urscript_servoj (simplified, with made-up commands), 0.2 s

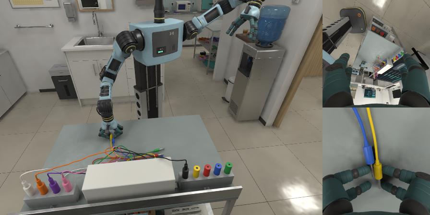R joints -37 15 36 114 32 -89 96, 204 -460 -8, 0 0 -100, -50 -87 0, 20, tips 19 -18 109, 19 18 109, -19 17 109, -19 -18 109. L joints 146 51 -124 86 -37 93 31, 451 228 506, -1 -41 -91, 100 -3 0, 112, tips 19 66 131, 19 -66 131, -19 -66 131, -19 66 131. Torso joints 827. Base. Camera 991 -684 734, -66 49 -57, 60 80 -1
right: servoj([-0.6395, 0.2645, 0.6244, 1.9855, 0.5508, -1.5537, 1.6679])
right: rq_move(210)
right: set_thumb([0.019, -0.018, 0.109])
right: set_index([0.019, 0.018, 0.109])
right: set_middle([-0.019, 0.017, 0.109])
right: set_ring([-0.019, -0.018, 0.109])
left: servoj([2.5566, 0.8953, -2.1675, 1.5063, -0.6501, 1.6300, 0.5349])
left: rq_move(0)
left: set_thumb([0.019, 0.066, 0.131])
left: set_index([0.019, -0.066, 0.131])
left: set_middle([-0.019, -0.066, 0.131])
left: set_ring([-0.019, 0.066, 0.131])
set_torso([0.827])
set_base([0.000, 0.000, 0.0000])

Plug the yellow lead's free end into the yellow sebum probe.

right: servoj([-0.6376, 0.2653, 0.6220, 1.9791, 0.5502, -1.5495, 1.6658])
right: rq_move(211)
right: set_thumb([0.019, -0.018, 0.110])
right: set_index([0.019, 0.015, 0.110])
right: set_middle([-0.019, 0.016, 0.109])
right: set_ring([-0.019, -0.015, 0.109])
left: servoj([2.5556, 0.8923, -2.1670, 1.5042, -0.6492, 1.6301, 0.5353])
